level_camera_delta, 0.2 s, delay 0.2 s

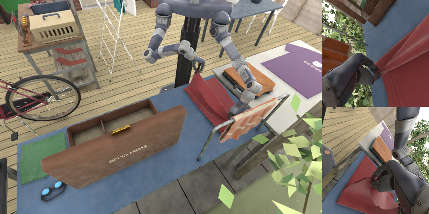R 289 831 994, 13 97 -22, 90 -3 43, 0, tips 14 38 125, 22 54 125, 1 53 126, -13 48 122, -28 49 109. L 489 923 625, 11 97 -23, 85 3 53, 1, tips 17 -38 125, 21 -54 126, 9 -53 127, -12 -47 122, -28 -49 109. Base. Camera 1806, 2 79 61, 100 -2 0

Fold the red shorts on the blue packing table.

R495501498500500499500t507543475i497477488m504487493r500499500l500500500 L496500498500500499499t504457475i499524488m496515492r500500500l500500500 B498503500
